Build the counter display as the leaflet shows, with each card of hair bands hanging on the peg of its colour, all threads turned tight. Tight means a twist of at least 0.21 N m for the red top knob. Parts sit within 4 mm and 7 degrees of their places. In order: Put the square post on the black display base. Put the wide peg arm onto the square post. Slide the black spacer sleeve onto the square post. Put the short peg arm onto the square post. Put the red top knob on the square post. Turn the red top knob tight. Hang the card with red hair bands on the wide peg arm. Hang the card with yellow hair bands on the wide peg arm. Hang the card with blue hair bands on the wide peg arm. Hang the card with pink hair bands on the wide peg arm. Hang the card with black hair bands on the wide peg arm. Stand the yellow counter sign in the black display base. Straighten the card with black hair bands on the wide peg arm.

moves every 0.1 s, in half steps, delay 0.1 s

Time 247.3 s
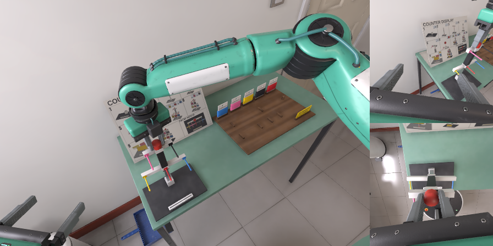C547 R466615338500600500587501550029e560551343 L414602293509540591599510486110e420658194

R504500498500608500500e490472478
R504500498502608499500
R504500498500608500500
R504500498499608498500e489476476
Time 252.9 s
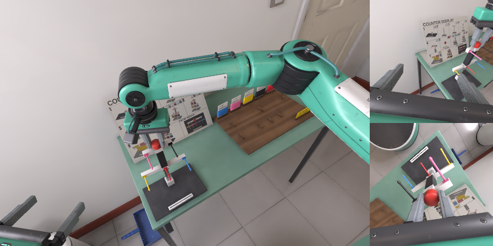C547 R466616338500600500400500508029e559565349 L414602294509540591599510486110e420658194

R504498498500608500500
R504498500500610500500e499480492
R504498500500610500500
R504498498500608500500
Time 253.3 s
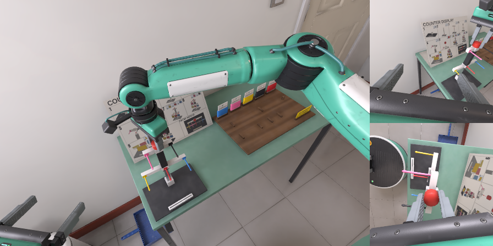C547 R466616338500600500437500578029e559561348 L414602293509540591599510486110e420658194

R504498498500608500500e496482491
R502498499500608500500
R504498498500608500500e494478487
R504498498500610500500
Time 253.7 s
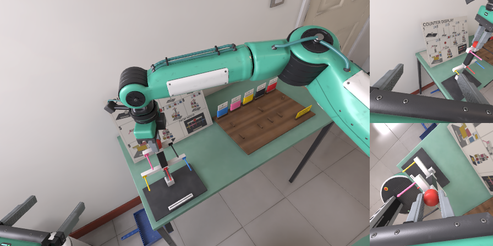C547 R466616338500600500513500599029e560557346 L414602293509540591599510486110e420658194

R504498498500610500500e492478486
R504498498500608500500
R504498498500608500500e493476484
R504498498500608500500
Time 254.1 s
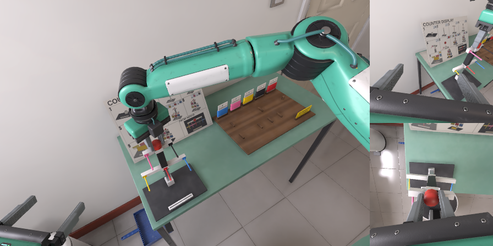C547 R466616338500600500581500559029e560552344 L414602294509540591599510486110e420658194

R504498498499608498500e491476480
R504498498500608500500
R504498498500610500500e490474478
R504498498500608500500
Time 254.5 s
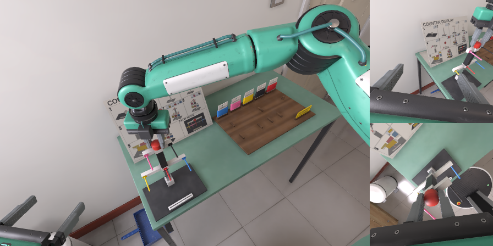C547 R466616338500600500598500482029e559546340 L414602293509540591599510486110e420658194

R504498498500604500500e489476476
R504498498500586500500
R504498498500562500500
R502498499500534500500
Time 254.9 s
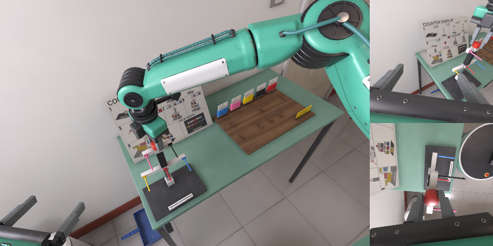C547 R466616338500600500564500423029e558540335 L414602293509540591599510486110e420658194

hold
hold
R504498498500500500512
hold
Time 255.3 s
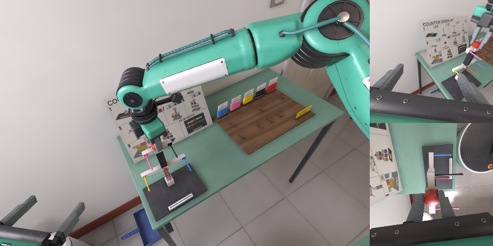C547 R466616338500600500556500417029e558540335 L414602294509540591599510486110e420658194

hold
hold
R504498498500496500500
R504498498500476500500e496506502
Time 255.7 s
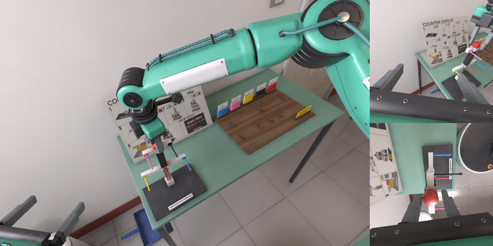C547 R466616338500600500556500417041e558540335 L414602293509540591599510486110e420658194

R502498499500450500500
R503498501500420500500e499524518
R503500501500398500500
R504498500500388500500e502532523
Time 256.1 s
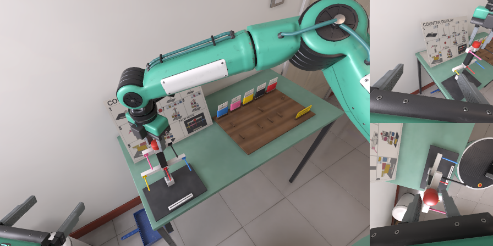C547 R466616338500600500587500451041e558542337 L414602293509540591599510486110e420658194

R504498498500386500500
R504498498500386500500e499532518
R502500499500386500500
R502498499500386500500e498530514
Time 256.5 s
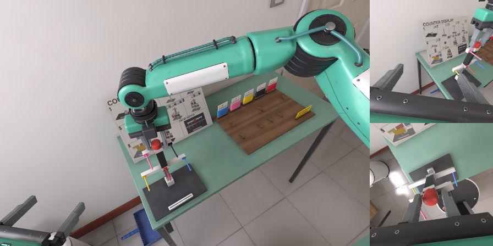C547 R466616338500600500594500533041e559548342 L414602293509540591599510486110e420658194

R504498498500386500500
R504498498500386500500e497528512
R504498498500386500500
R502498499501386502500e493526510
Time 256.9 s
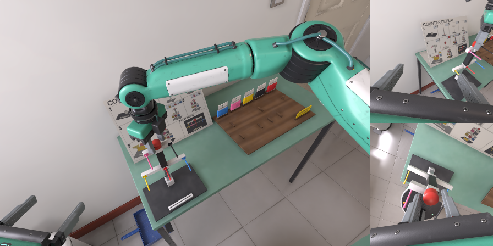C547 R466616338500600500537500593041e559554345 L414602294509540591599510486110e420658194

R502498499501386502500
R504498498502386499500e496522506
R504500498502386499500
R502498499500384500500e493522505
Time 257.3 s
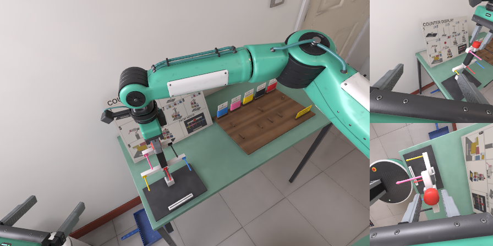C547 R466616338500600500455500589041e560560347 L414602294509540591599510486110e420658194

R504498498500386500500
R504498498500386500500e497518503
R504498498500386500500
R502498499501386502500e495516502
